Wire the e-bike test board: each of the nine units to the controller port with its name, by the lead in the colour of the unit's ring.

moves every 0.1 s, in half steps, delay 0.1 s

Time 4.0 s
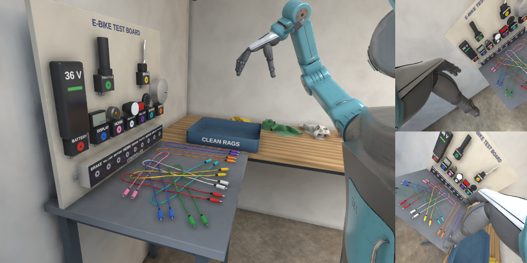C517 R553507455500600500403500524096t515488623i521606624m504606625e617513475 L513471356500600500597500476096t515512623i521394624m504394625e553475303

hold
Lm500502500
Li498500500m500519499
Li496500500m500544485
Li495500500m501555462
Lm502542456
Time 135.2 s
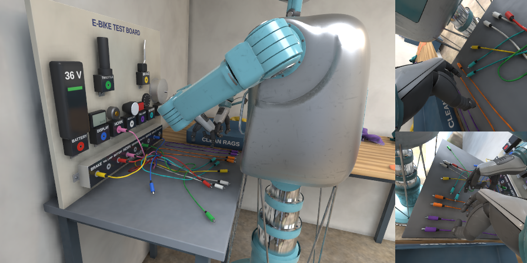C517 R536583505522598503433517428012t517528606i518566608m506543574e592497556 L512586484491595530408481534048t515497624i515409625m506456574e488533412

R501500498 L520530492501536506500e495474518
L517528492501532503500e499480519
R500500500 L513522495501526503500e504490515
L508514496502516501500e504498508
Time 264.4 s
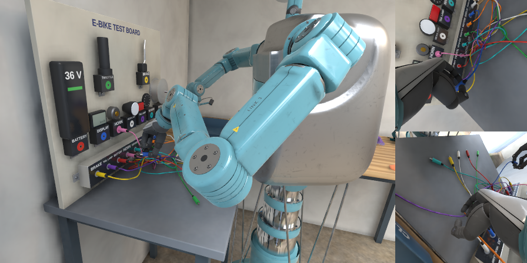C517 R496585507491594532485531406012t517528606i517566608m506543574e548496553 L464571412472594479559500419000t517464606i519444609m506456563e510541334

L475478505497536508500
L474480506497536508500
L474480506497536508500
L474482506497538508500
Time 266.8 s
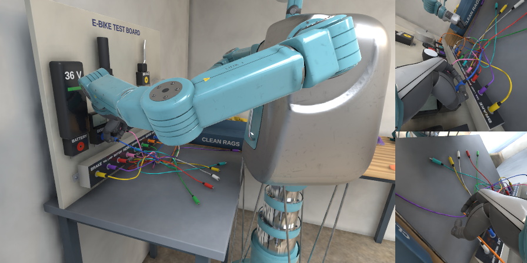C517 R496585507491594532485531406012t517528606i517566608m506543574e548496553 L436564421467594508476500403000t517464606i519444609m506456563e492520345

L493504503504494515500
L493506503502494511500
L493504503
L493500503
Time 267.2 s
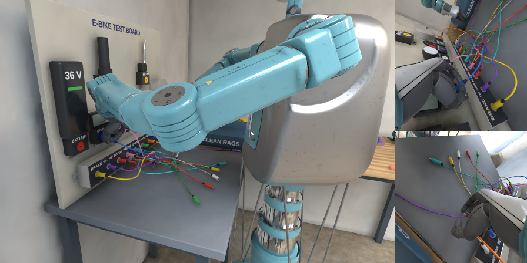C517 R496585507491594532485531406012t517528606i517566608m506543574e548496553 L434565422460591508479500402000t517464606i519444609m506456563e494522343

L492498504502500501500
L493500503
L493498500
L493492500
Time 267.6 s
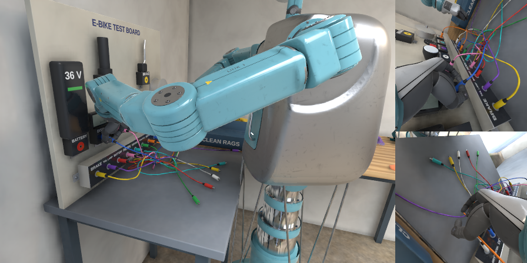C517 R496585507491594532485531406012t517528606i517566608m506543574e548496553 L433565422460591509479500402000t517464605i519444609m506456563e493522344

L493490500
L491488499
L491488499
L491486499
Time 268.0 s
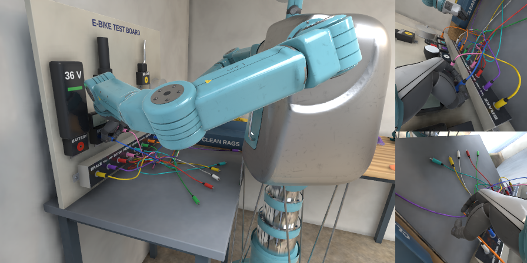C517 R496585507491594532485531406012t517528606i517566608m506543574e548496553 L433564422461591509479500402000t517464606i519444609m506456563e493521345

hold
hold
hold
L496490499
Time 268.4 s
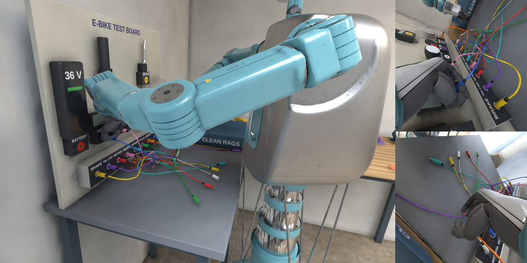C517 R496585507491594532485531406012t517528606i517566608m506543574e548496553 L433563422461592509479500402000t517464606i519444609m506456563e493521345

L500490500
L500490500
L497488501
L492488502
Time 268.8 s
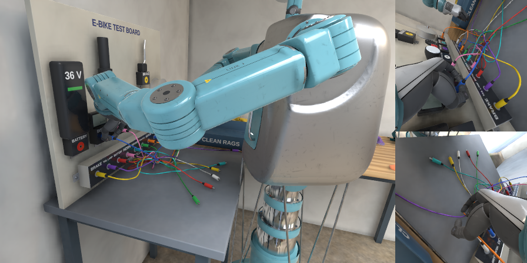C517 R496585507491594532485531406012t517528606i517566608m506543574e548496553 L433563422461592508479500402000t517464606i519443609m506456563e493521344

L486490500
L483490500
L482490502
L476488503
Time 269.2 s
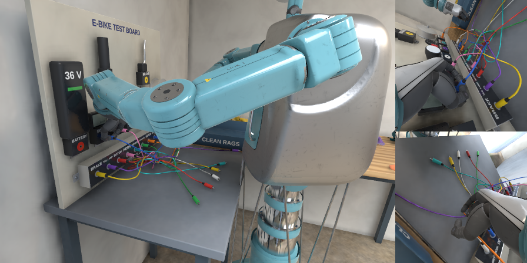C517 R496585507491594532485531406012t517528606i517566608m506543574e548496553 L432563423461592508479500402000t517464606i519443609m506456563e493520345

L473488501
L474486499
hold
hold
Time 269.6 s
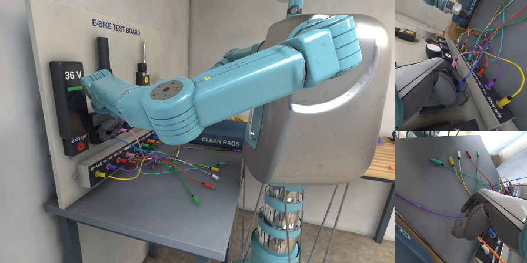C517 R496585507491594532485531406012t517528606i517566608m506543574e548496553 L431563423461592509478500402000t518464606i519443609m506456563e492520347

L482488498
L484490499
L491494499
L501500498
L503502499
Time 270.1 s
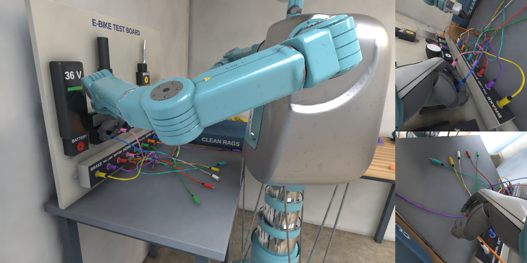C517 R496585507491594532485531406012t517528606i517566608m506543574e548496553 L431563423460591509479500402000t517464606i519443609m506456563e492521346

L503502499
hold
L500500500t504482489i504519487
Lt501493497i501507496
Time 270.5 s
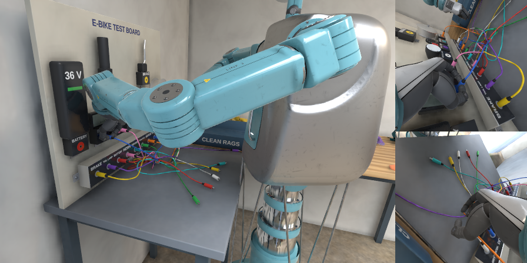C517 R496585507491594532485531406012t517528606i517566608m506543574e548496553 L431563423460591509479500402000t516464606i519443609m506456563e493521346

Lt500501500i501500500
Lt500501500i500499500
Lt500502500i500499500
Lt500502500i499498500
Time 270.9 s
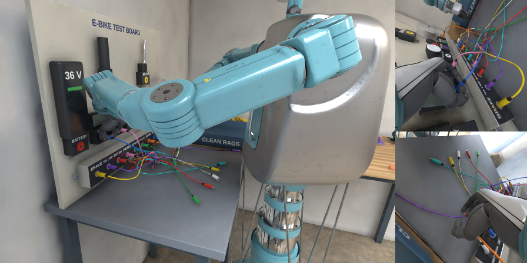C517 R496585507491594532485531406012t517528606i517566608m506543574e548496553 L431563423460591509479500402002t516466606i519441610m506456563e493521346

Lt500506500i499494499m500500502
L498500499t500509500i499490498m500501506
Lt501506500i499493498m500502507
Lt501501500i500498499m500501507
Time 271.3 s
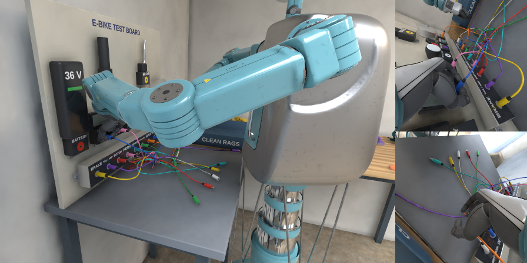C517 R496585507491594532485531406012t517528606i517566608m506543574e548496553 L431563423460591509479500402014t516474606i518433608m506457568e493521346

R499500497 L502496501i500501500m500500506
R491498484500496500500 L511482498m500499504
R481494470500490500500 L523468494500498500500
R471490454500486500500 L537466491500488500500
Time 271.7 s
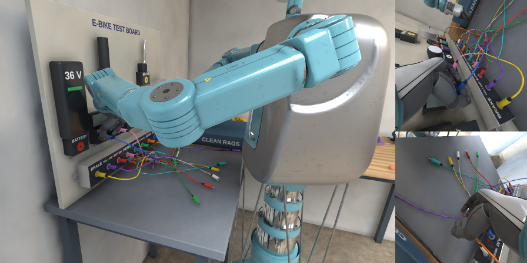C517 R494585504490594532488531406012t517528606i517566608m506543574e544496552 L434559422460591509480500402012t517473606i518434608m506457574e493520343

R464488442500482500500 L550472490501478498500
R462488438500482500500 L552486494501470498500
R464488442500482500500 L550500498499464497500
R472490457500486500500 L549510499499462497500e512508479
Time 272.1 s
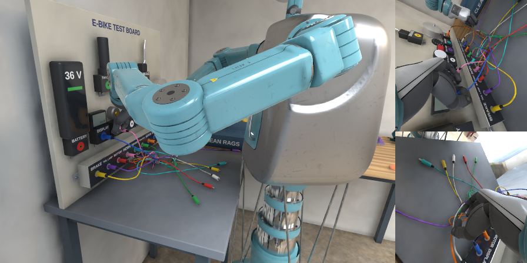C517 R486582491486594531501531405012t517528606i517566608m506543574e532496546 L444556421459591500500500400012t517472606i518434608m506457574e496521335

R478494468500490500500 L549510499499462497500e511514488
R488496482 L549510499499462497500e512522496
R497498493 L546510500501460498500e511526505
L545510501501460498500
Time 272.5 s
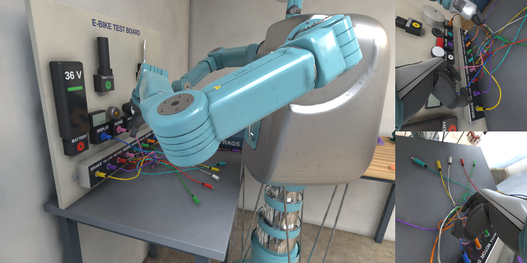C517 R483581487485594530505531405012t517528606i517566608m506543574e527496543 L454558420462592489528500404012t517472606i518434608m506457574e498525334

L546512500501460498500
L544512499501462498500
L543514500501462498500
L542514502501462498500
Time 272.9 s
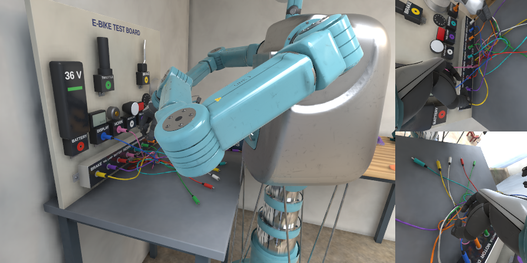C517 R483581487485594530505531405012t517528606i517566608m506543574e527496543 L464561419468592480554501416012t517472606i518434608m506456574e500531338

L542514502500462500500
L542514499498460499500
L540516501499460497500
L540518501501462498500
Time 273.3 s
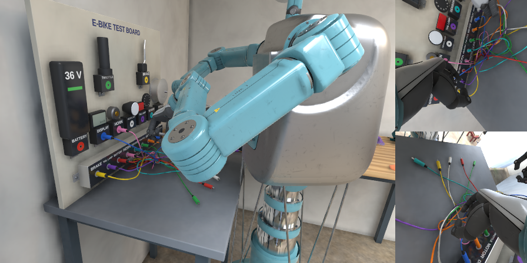C517 R483581487485594530505531405012t517528606i517566608m506543574e527496543 L473564419476593472576500435012t517472606i518434608m506456574e502538347

L540518501500462500500
L539518503500462500500
L539518507501464498500e492496540
L532514510501472498500e439424526
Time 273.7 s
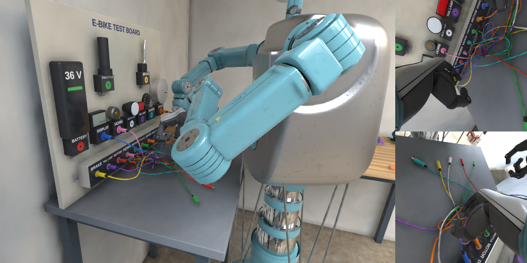C517 R483581487485594530505531405012t517528606i517566608m506543574e527496543 L482568420485593467591500458012t517472606i518434608m506456574e504542355

L522510500500478500500e423394520
L514510493498478499500e447416522
L518512498501478498500e465438530
L525514502501474498500e470436545
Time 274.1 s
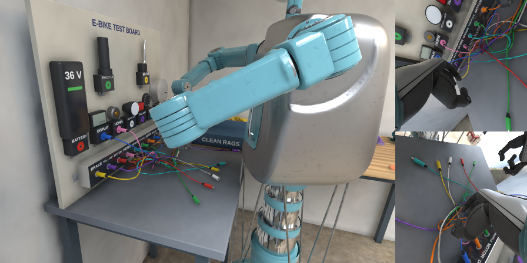C517 R483581487485594530505531405012t517528606i517566608m506543574e527496543 L487570420490593465596501474012t517472606i518434608m506456574e492524361

L531518504501466498500e476436556
L532520502501462498500e487448561
L535522502503460499500e495464557
L534522504503460499500e502478554
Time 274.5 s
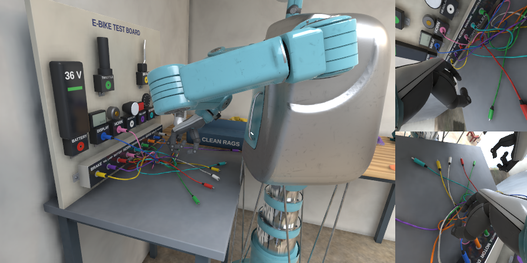C517 R483581487485594530505531405012t517528606i517566608m506543574e527496543 L494575420499594465600501500012t517472606i518434608m506456574e489513373

L533522505501460498500e506490548
L533524505501462498500e510500543
L533526505502462501500e511506537
L531526504502462501500e513512531
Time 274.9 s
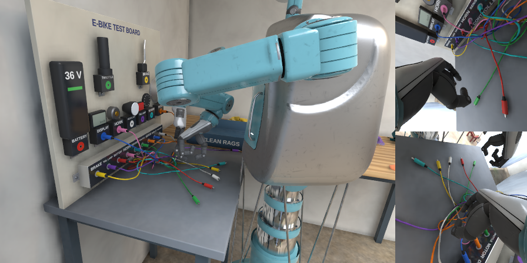C517 R483581487485594530505531405012t517528606i517566608m506543574e527496543 L501580421509594467596501528012t517472606i518434608m506456574e491512383

L531526504503462499500e514518526
L531528504503462499500e514522522
L528528505500462500500e516524518
L528528505500462500500e518528517
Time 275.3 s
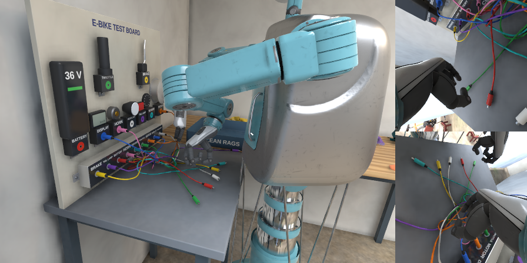C517 R483581487485594530505531405012t517528606i517566608m506543574e527496543 L508585422518594472584500554012t517472606i518434608m506456574e494517387

L528530505502460501500e518530512
L527530506502460501500
L527530506502462501500
L524528504500468500500
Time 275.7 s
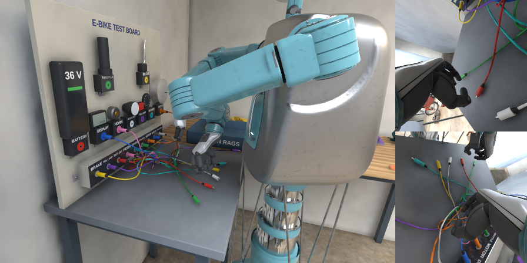C517 R483581487485594530505531405012t517528606i517566608m506543574e527496543 L514592424524595478565500576012t517472606i518434608m506456574e498524389

L518522505500474500500
L511512502502484501500
L504504501
hold
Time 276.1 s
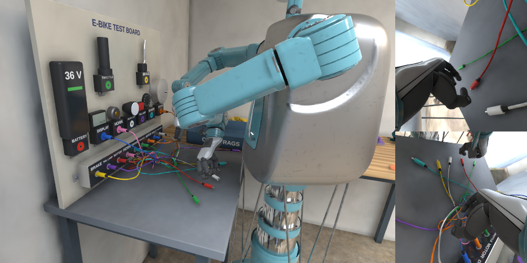C517 R483581487485594530505531405012t517528606i517566607m506543574e527496543 L517595424526595482555500584012t517472606i518434608m506456574e500527390

hold
L493516503499498497500
L487532505498496496500e514526500
L487542505498496496500e523536499
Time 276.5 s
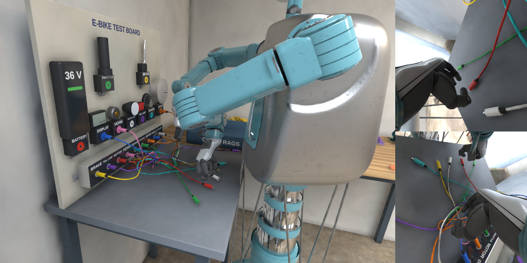C517 R483581487485594530505531405012t517528606i517566607m506543574e527496543 L516599425529594482553500585012t517472606i518434608m506456574e501529390

L491544503e523534499
L493536503501498498500e520526499
L497526501e516520498
L498514499
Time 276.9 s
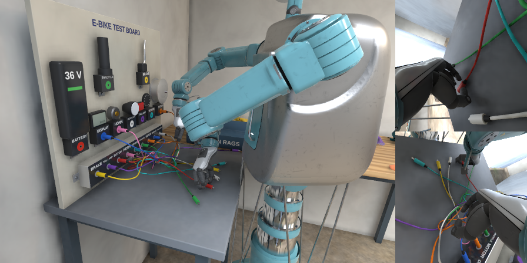C517 R483581487485594530505531405012t517528606i517566608m506543574e527496543 L514606425530594482552499585012t517472606i518434608m506456574e506535390

hold
hold
Lt500498500i500502501
Lt500496500i500504501
hold
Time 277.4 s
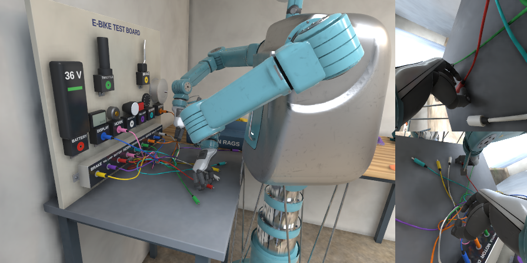C517 R483581487485594530505531405012t517528606i517566608m506543574e527496543 L514606425530594482552500585010t517471606i518435607m506457574e506535389

Lt500497501i500504501
Lt500498501i500504501
Lt500498500i500504501
Lt500498500i500504501
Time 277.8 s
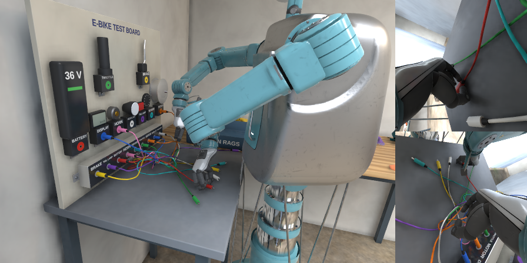C517 R483581487485594530505531405012t517528606i517566608m506543574e527496543 L514606425530594482552500585004t517468607i518439607m506457574e506535389

Lt500497500i500504501
Li500504501
L503504502t501498498i501503499
Lt502489493i502511493m500500498
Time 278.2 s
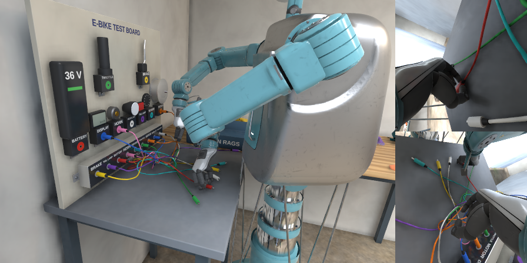C517 R483581487485594530505531405012t517528606i517566608m506543574e527496543 L514606425530594482552500585002t517466607i518441608m506457574e506535389

Lt503481488i504518488m500500497
Lt503479487i504519487m500500497
L502494501t503479488i505520487m500500497
L502484501500502500500m500500497
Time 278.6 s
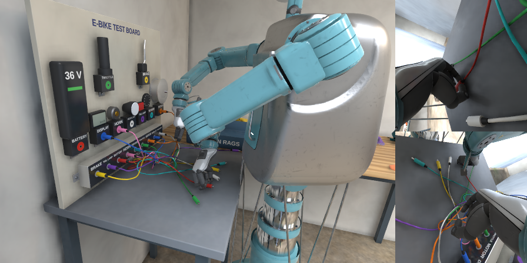C517 R483581487485594530505531405012t517528606i517566608m506543574e527496543 L514606426530594482552499585000t518463604i519442606m506456570e506535389

L496474495500506500500t502482489i504519488m500500497e482480495
L491466489500512500500t502485492i504516490m500500497e471468493
L481452482500522500500t502489495i503513493m500500497e461454486
L474440475500532500500t501492497i502510495m500500497e456442480
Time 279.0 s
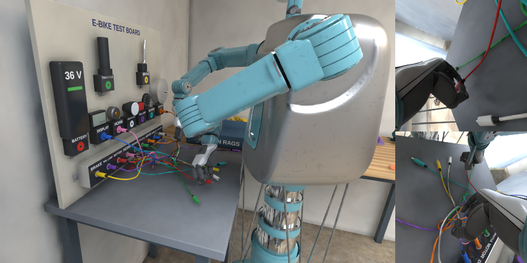C517 R483581487485594530505531405012t517528606i517566608m506543574e527496543 L512598423528594480560499580000t518464605i518442607m506456567e500529388

L471440471502536501500t501491495i502511493m500500497e459442475
L471448468502538501500t501488493i503513491
L471458468500538500500t502485492i504515490m500499498
L470464470499538502500t502483490i504517488e477466463
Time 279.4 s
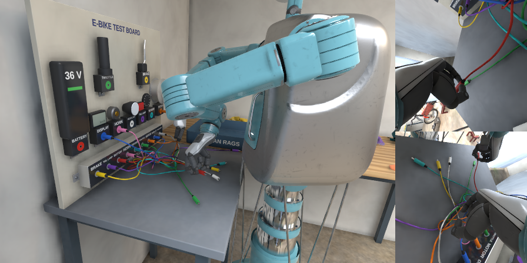C517 R483581487485594530505531405012t517528606i517566608m506543574e527496543 L506587416520594474580499560000t518464605i518442607m506456563e492518381

L469470471499538502500t503481489i505519487m500499499e479464464
L470474470502538501500t503479487i505521485e476442472
L470478470502538501500e475428476
L470482470500536500500e481436470
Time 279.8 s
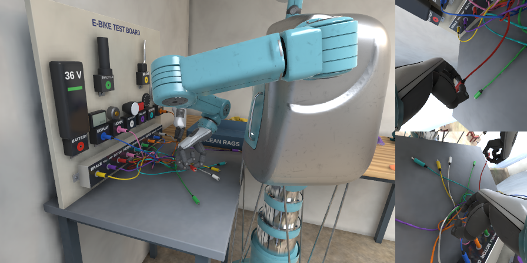C517 R483581487485594530505531405012t517528606i517566608m506543574e527496543 L499581410511595471593500535000t517464605i518443607m506455563e487506374

L470484470500536500500
L470486470501538498500e490466447
L470486470501538498500e493470442
L470486470502536501500e494464441
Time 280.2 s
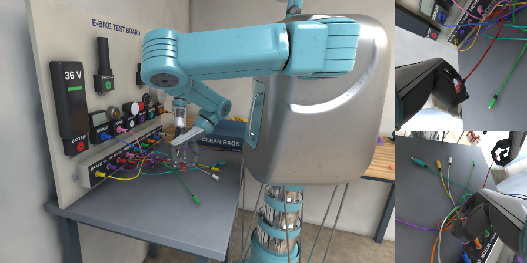C517 R483581487485594530505531405012t517528606i517566608m506543574e527496543 L492578404504595469600499508000t518464605i518443607m506455563e485498364

L470486470502536501500t503481489i505519486e498458443
L471486471503538499500t502483490i504518487e503456439
L470484470503538499500t502487493i503514490m500499499e508462428
L471484468503538499500t501491496i502511493e515478414
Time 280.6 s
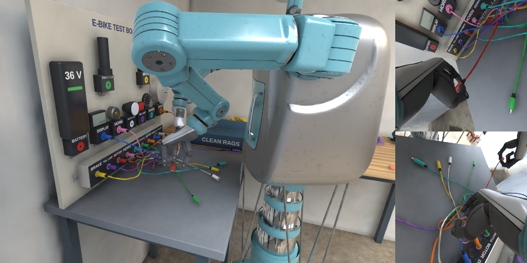C517 R483581487485594530505531405012t517528606i517566608m506543574e527496543 L484575397494596471597499477000t518464605i519443607m506455562e486489351

L471486468503538499500t502489494i503513491e524496400
L470486470502538501500t501491496i503511493e532504396
L470486470502538501500t501488494i503513491e541508397
L470486470501538498500t501486492i502515489m500501501e549508400
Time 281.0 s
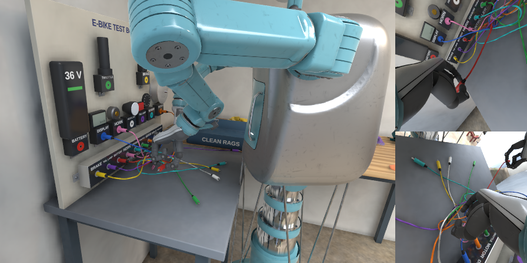C517 R483581487485594530505531405012t517528606i517566608m506543574e527496543 L479572391487596475589500454000t518464606i523443607m506454562e492489329

L470486470501538498500t502484491i499517488e555508404
L469486467503538499500t503481489i503519486e560508415
L469486467503538499500t503479487i504520484e558498426
L468488469501538498500e551496443
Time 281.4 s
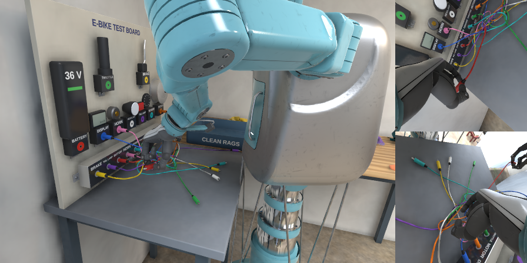C517 R483581487485594530505531405012t517528606i517566608m506543574e527496543 L471569384481596481570500429000t518464605i519443607m506455563e504490311

L470486470501538498500e545490455
L470486470501538498500t502480488e539488464
L470486470501538498500e534490472
L470486470501538498500e526486479
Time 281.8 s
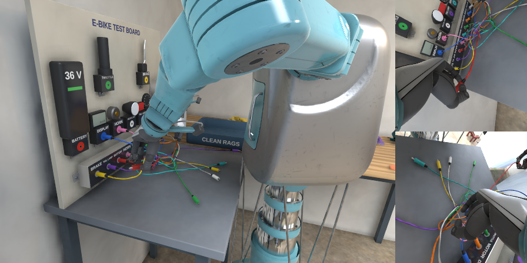C517 R483581487485594530505531405012t517528606i517566608m506543574e527495543 L465566378478597487548499412000t518464605i519443607m506455563e512488303

L470486470501540498500t502482489i505519486e514480490
L470486470500540500500t501486492i503516489m500500499e509480494
L469486471498538499500t501490495i503513492m500499499e505496496
L471486471499536497500t500493497i502510494e501512498
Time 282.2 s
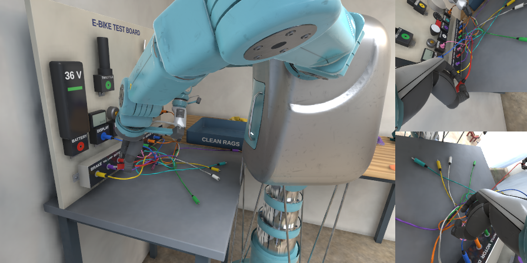C517 R483581487485594530505531405012t517528606i517566607m506543574e527495543 L458563372476597493522499403001t519464605i518443607m506455562e515485302

L474488470499538497500
L471486471501540498500
L475486476501536498500m500501501
L479488481501528498500
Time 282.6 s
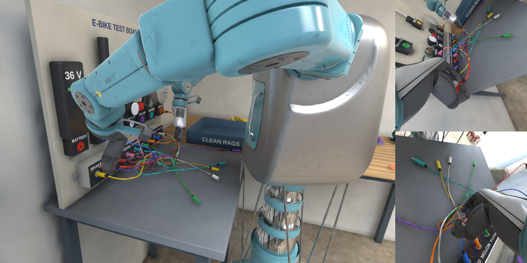C517 R483581487485594530505531405012t517528606i517566608m506543574e527496543 L453560367477597500499500400001t519465606i519443607m506454562e514489302

L488494489500518500500
hold
L501500498
Lt500489495i503512492
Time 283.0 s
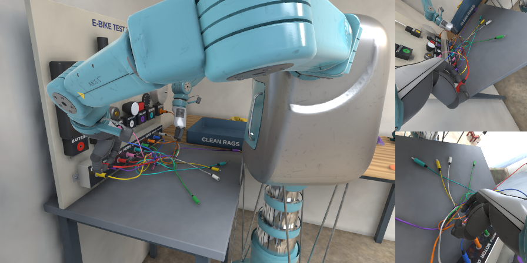C517 R483581487485594530505531405012t517528606i517566608m506543574e527496543 L451559366477597502491500400001t519465606i519443607m506455562e513490303

Lt500486493i503514490
Lt501484491i504516488
Lt501482490i504518487
Lt502480488i505520485 B500500494
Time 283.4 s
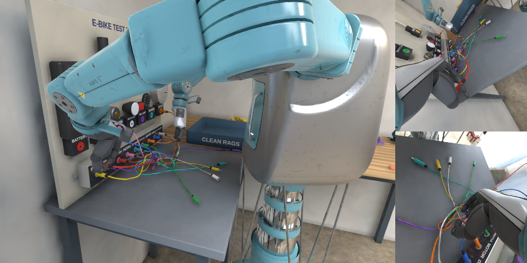C517 R483581487485594530505531405012t517528606i517566608m506543574e527496543 L451560365477597502491500400000t518464606i519443607m506455562e513490303

Lt501481489i504519485 B502500479
Li505520485 B504499461
Lt501485492i504517488m500499499 B506499449
Lt501489495i503514491m500499498 B506499447
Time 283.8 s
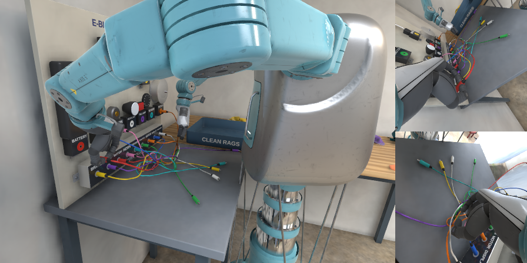C517 R489581497488594531495531405012t517528606i517566608m506543574e539496549 L445559379477597504481500402000t518464605i519443607m506455562e499490311

Lt500493497i502510493m500499499 B505499453
B504499467
Lm500500501 B502500486
hold
